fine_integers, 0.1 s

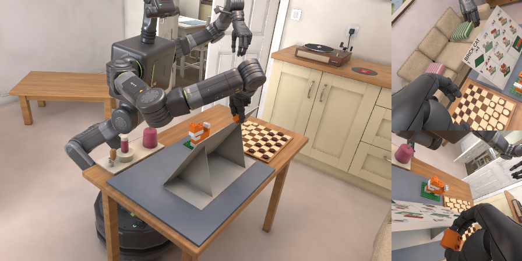R 528 -196 316, 20 14 -97, -59 80 0, 27, tips 16 24 124, 24 66 125, 7 66 125, -10 43 57, -22 41 52. L 379 248 427, 0 0 -100, -71 71 -1, 46, tips 15 -16 124, 24 -77 125, 6 -77 125, -10 -40 66, -21 -39 60. Base. Camera 719 -1160 785, -30 82 -49, 92 38 8
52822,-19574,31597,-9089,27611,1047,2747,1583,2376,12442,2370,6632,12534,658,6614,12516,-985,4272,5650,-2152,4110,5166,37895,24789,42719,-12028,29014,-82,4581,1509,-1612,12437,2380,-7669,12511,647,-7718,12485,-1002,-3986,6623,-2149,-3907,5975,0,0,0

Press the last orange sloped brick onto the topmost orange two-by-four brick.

48852,-15336,31499,-11015,26964,1280,1261,1657,3379,12239,2354,6135,12386,635,6136,12341,-996,4298,5632,-2091,4078,5193,37896,24797,42714,-12028,29009,-72,4627,1516,-1622,12439,2375,-7659,12511,650,-7758,12481,-1006,-4006,6556,-2073,-3949,5928,0,0,3
